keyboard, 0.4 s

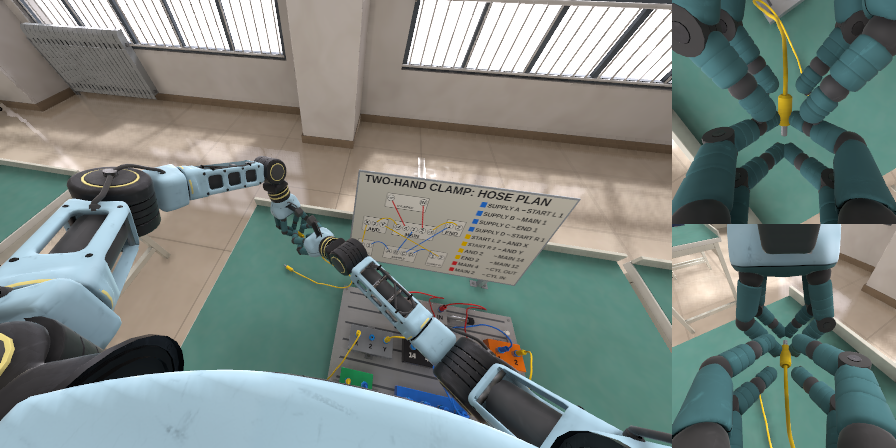R -102 579 383, -60 51 62, 72 1 70, 15, tips 19 -16 131, 19 15 131, -19 15 131, -19 -15 131. L -132 601 417, 19 96 -19, -71 0 -70, 6, tips 19 11 130, 19 -10 130, -19 -5 130, -19 5 130. Base. Camera 779, 0 81 59, 100 0 0

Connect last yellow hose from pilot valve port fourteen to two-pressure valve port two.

R> x15 thumb 0 10 -1 index 0 -9 0 middle 0 -8 0 ring 0 8 0 L> x6
